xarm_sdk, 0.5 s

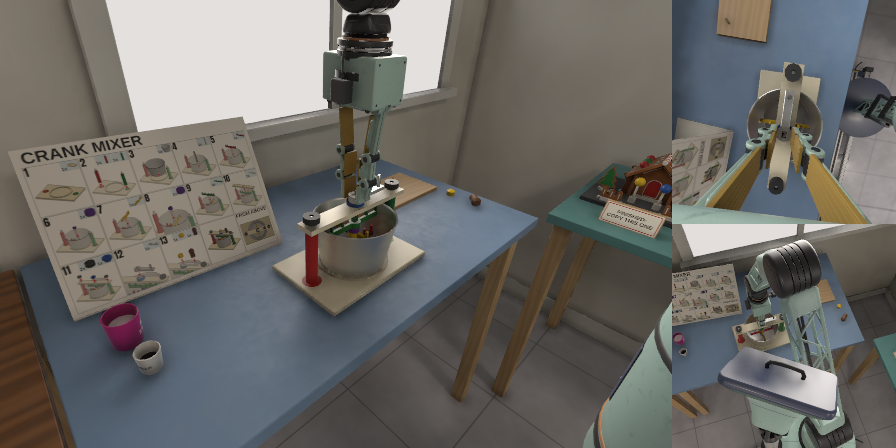R 571 291 183, 0 0 -100, -94 -34 0, 26. Base. Camera -10 607 488, 78 -37 -51, -41 -91 3
arm.set_servo_cartesian([570.6, 291.2, 182.6, -179.8, 0.0, -69.9])
arm.set_gripper_position(127)
base.move(0.0, 0.0, 0.0)

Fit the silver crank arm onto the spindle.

arm.set_servo_cartesian([570.4, 291.1, 173.5, -179.8, -0.1, -69.9])
arm.set_gripper_position(77)
base.move(0.0, 0.1, 0.0)
